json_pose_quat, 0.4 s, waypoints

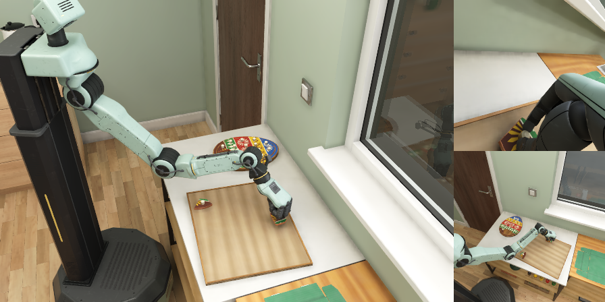R 807 -118 799, 0 0 -100, 83 -56 0, 1, tips 19 40 148, 21 70 150, 8 51 86, -13 49 76. Base. Camera 762 -1345 2025, -10 79 -60, 99 11 -2
{"arm": {"position": [0.807, -0.118, 0.799], "rotation": [0.002, -0.883, -0.470, 0.001], "gripper": 0.001, "thumb": [0.019, 0.040, 0.148], "index": [0.021, 0.070, 0.150], "middle": [0.008, 0.051, 0.086], "ring": [-0.013, 0.049, 0.076]}, "base": [0.000, 0.000, 0.000]}

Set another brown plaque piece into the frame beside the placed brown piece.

{"arm": {"position": [0.789, -0.089, 0.835], "rotation": [-0.001, -0.859, -0.513, -0.002], "gripper": 0.000, "thumb": [0.021, 0.049, 0.146], "index": [0.023, 0.061, 0.147], "middle": [0.008, 0.052, 0.079], "ring": [-0.013, 0.049, 0.071]}}
